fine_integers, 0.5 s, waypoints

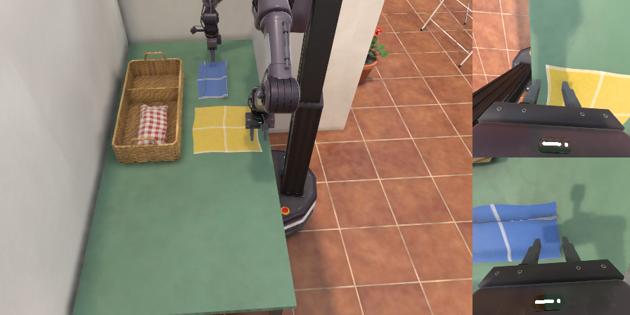R 352 -319 50, 0 1 -100, 15 -99 -1, 43. L 88 228 59, 0 0 -100, 99 14 0, 43. Base. Camera 79 1256 1149, 6 -64 -76, -100 -10 0
35238,-31942,4986,-31228,-2355,40,4307,8847,22753,5927,-20586,-23718,73,4304,0,0,0

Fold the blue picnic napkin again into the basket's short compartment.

35039,-31961,986,-31018,-2302,20,2907,8873,22840,5882,-20578,-23734,18,4304,0,37,1
